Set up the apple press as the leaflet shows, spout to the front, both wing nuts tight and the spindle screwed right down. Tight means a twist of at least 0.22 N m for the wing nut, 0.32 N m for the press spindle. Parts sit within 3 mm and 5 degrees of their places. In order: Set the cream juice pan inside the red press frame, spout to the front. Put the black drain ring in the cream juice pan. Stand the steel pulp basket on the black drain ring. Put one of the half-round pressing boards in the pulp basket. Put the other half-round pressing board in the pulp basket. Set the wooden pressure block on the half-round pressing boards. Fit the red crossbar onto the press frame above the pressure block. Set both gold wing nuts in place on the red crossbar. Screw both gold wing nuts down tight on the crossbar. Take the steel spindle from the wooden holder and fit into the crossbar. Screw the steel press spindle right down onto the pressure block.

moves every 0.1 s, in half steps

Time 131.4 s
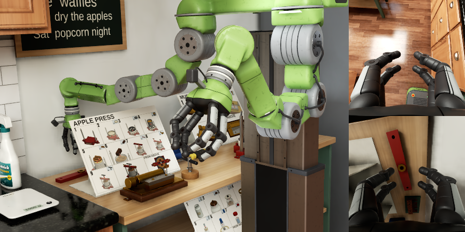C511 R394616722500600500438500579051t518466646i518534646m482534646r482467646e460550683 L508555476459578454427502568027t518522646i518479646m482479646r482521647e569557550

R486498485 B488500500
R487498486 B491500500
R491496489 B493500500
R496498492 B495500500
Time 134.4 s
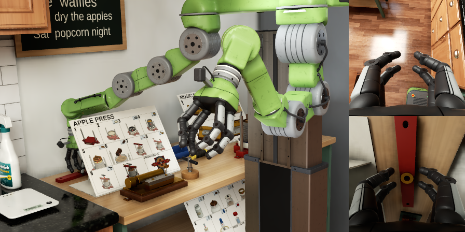C511 R398637719507600495425508565051t518466646i518534646m482534646r482467646e457547687 L511555479459578454427502568027t518522646i518479646m482479646r482521647e572557554

hold
hold
hold
R503498499
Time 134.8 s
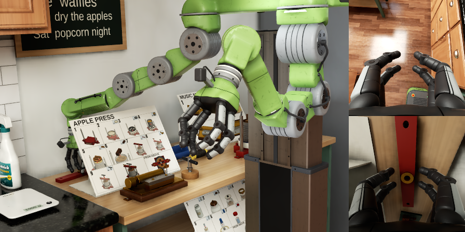C511 R398637719506600495424508565051t518466646i518534646m482534646r482467646e457547687 L511555479459578454427502568027t518522646i518479646m482479646r482521647e572557554

R501498498
hold
hold
hold
R506502499499500502500
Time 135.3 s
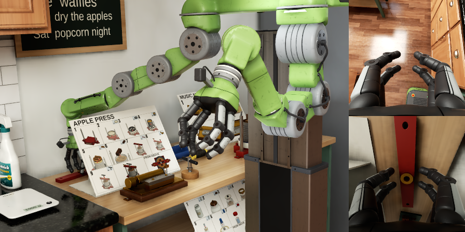C511 R397637719506600495424508565051t518466646i518534646m482534646r482467646e457546687 L511555479459578454427502568027t518522646i518479646m482479646r482521647e572557554

R506508499
R506512499
R506510499
R506506499
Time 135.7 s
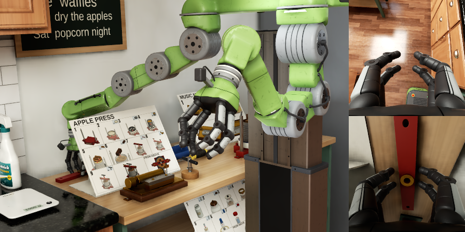C511 R398639719506600495424508565051t518466646i518533646m482533646r482467646e456545688 L511555479459578454427502568027t518522646i518479646m482479646r482521647e572557554

hold
R506500499500500500500
Ri500501501m500501501
Rt500502501i500498501m500498501r500502501
